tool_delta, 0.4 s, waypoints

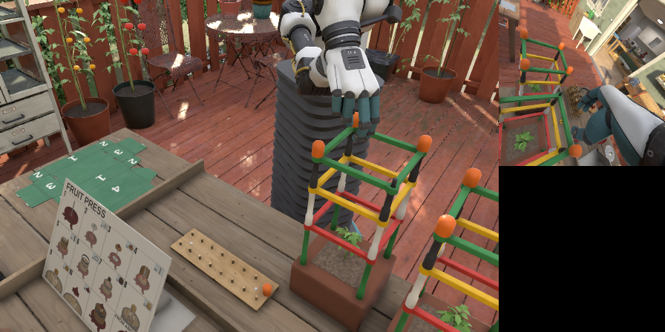R 192 337 578, 5 100 -4, 16 -5 -99, 38, tips 15 20 124, 23 74 125, 6 74 125, -10 41 66, -21 39 59. Base. Camera 869, 0 59 81, 100 0 0

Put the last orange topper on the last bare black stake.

R502509505501500500501t500500500m500500500r500500499l500500500 B534491545
